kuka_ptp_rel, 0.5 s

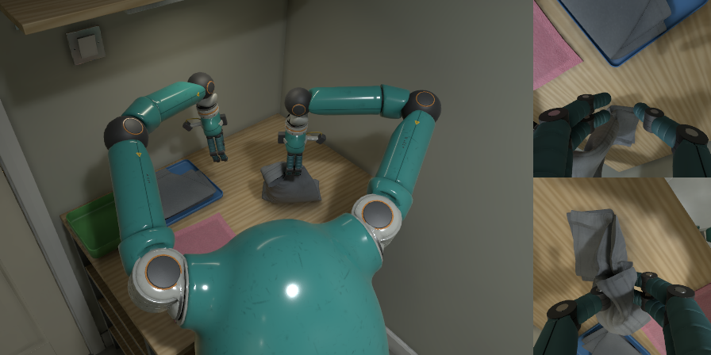R joints 134 79 -91 121 109 -85 -94, 434 -197 976, 5 -3 -100, -95 31 -5, 3, tips 0 -9 143, 12 10 145, -12 10 145. L joints 136 35 -103 64 -48 76 30, 575 -26 966, -7 -20 -98, 94 -33 0, 26, tips 0 22 145, 12 -21 146, -12 -21 146. Torso joints 393. Base. Camera -436 239 1820, 68 -28 -67, -35 -94 4

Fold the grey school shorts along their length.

R: PTP_REL {A1 -2.16, A2 0.02, A3 0.25, A4 9.06, A5 -1.35, A6 3.71, A7 8.05}
R: GRIP(0.0)
